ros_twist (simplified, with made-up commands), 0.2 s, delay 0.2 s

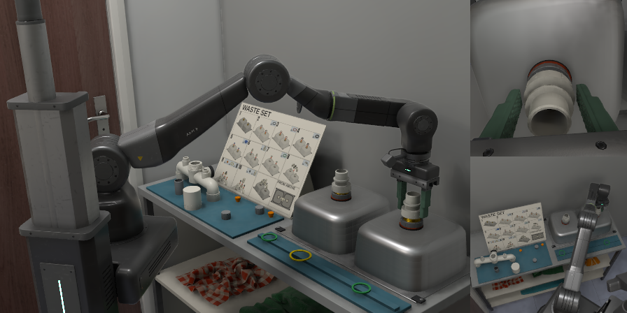R 233 -724 155, 0 0 -100, 68 74 0, 59. Base. Camera -1185 -648 781, 91 24 -33, 24 -97 -5

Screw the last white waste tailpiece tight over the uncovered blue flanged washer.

twist: {linear: {x: -0.002, y: -0.001, z: 0.001}, angular: {x: 0.01, y: 0.00, z: 2.24}}
gripper: {position: 0.059}
cmd_vel: {linear: {x: 0.000, y: 0.000}, angular: {z: 0.00}}
